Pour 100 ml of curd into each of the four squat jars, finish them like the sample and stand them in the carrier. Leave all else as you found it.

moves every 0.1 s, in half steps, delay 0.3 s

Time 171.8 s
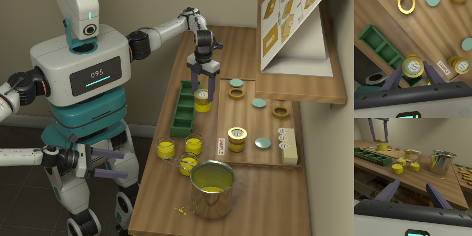C538 R454814571592534519520499402092e328761531 L526799655501600500576499435070e515749728

B500500506
B500500506
B500500507
B500500507
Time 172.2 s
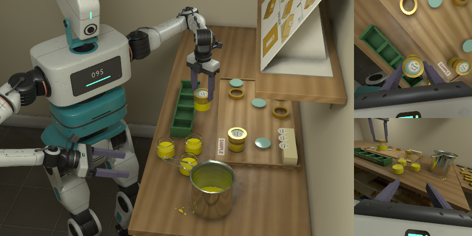C538 R455814572592534520522499402092e330761530 L526799657501600500577499436070e513749730

B500500508
B500500508
B500500508
B500500508
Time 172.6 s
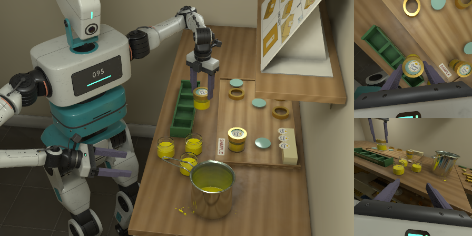C538 R456814573591534522524499403092e332761528 L525799660501600500578499438070e511749732

B500500509
B500500509
B500500509
B500500508
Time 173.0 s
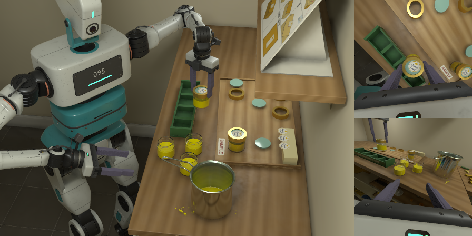C538 R458814574591534525526499404092e335761526 L525799663501600500580499440070e509749735

B500500508
B500500508
B500500508
B500500508
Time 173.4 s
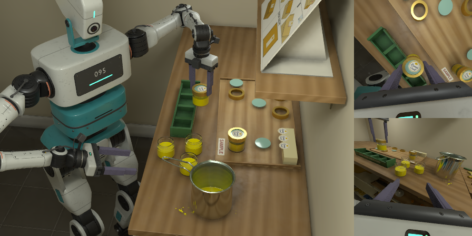C538 R460814575590534527529499404092e338761524 L524799666501600500581499442070e507749737

B500500508
B500500507
B500500506
B500500506
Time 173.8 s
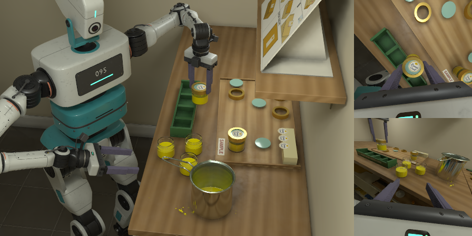C538 R462814577589534529532499405092e342761523 L524799669501600500583499444070e504749740

B500500506
B500500505
B500500504
B500500503
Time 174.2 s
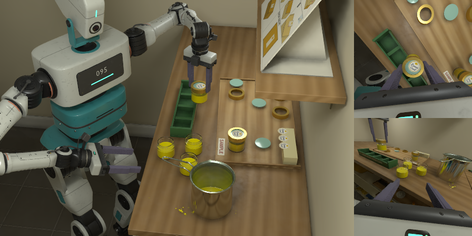C538 R463814578589534531533499406092e344761521 L523799671501600500584499446070e502749742

B500500503
B500500503
hold
hold
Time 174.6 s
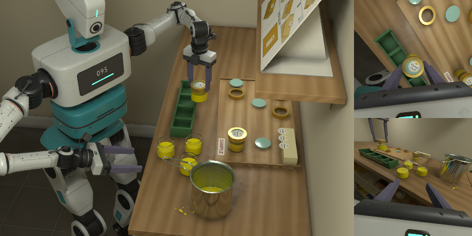C538 R464814578588534532534499406092e345761521 L523799672501600500584499446070e501749743

hold
B500500501
hold
B500500502
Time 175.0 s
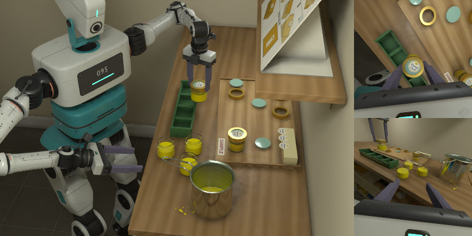C538 R464814578588534532534499406092e346761521 L523799673501600500585499447070e501749743

B500500503
B500500504
B500500505
B500500505
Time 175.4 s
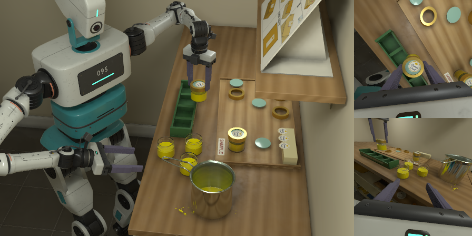C538 R464814579588534533535499406092e346761520 L523799673501600500585499447070e500749743

B500500506
B500500506
B500500507
B500500507
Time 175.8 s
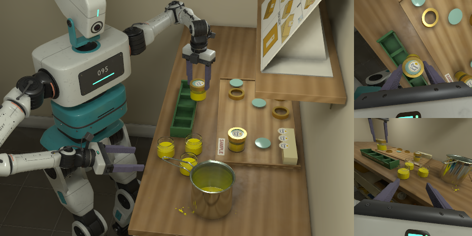C538 R465814580587534534537499407092e348761519 L522799676501600500586499449070e499749745

B500500507
B500500508
B500500508
B500500508
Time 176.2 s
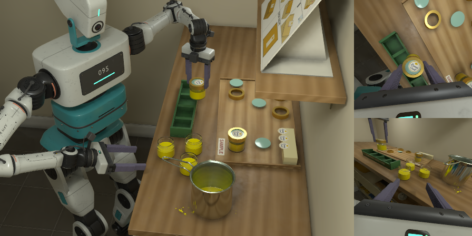C538 R467814581587534536539499408092e351761518 L521799678501600500587499451070e497749747

B500500509
B500500509
B500500509
B500500508
